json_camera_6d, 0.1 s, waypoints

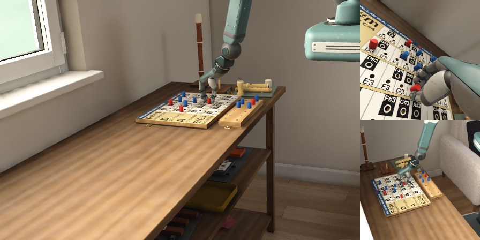R 119 -86 1842, 7 95 31, -70 -18 69, 19, tips 15 29 124, 24 63 126, 6 62 125. Base. Camera 1318, -7 -95 -31
{"arm": {"position": [0.119, -0.086, 1.842], "rotation": [-0.712, 0.263, -0.651, -0.699, -0.179, 0.692], "gripper": 0.019, "thumb": [0.015, 0.029, 0.124], "index": [0.024, 0.063, 0.126], "middle": [0.006, 0.062, 0.125]}, "base": [0.000, 0.000, 0.000]}

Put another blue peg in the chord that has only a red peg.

{"arm": {"position": [0.119, -0.088, 1.841], "rotation": [-0.713, 0.266, -0.648, -0.698, -0.180, 0.694], "gripper": 0.025, "thumb": [0.015, 0.027, 0.124], "index": [0.024, 0.067, 0.125], "middle": [0.006, 0.066, 0.125]}, "base": [0.000, 0.000, -0.001]}
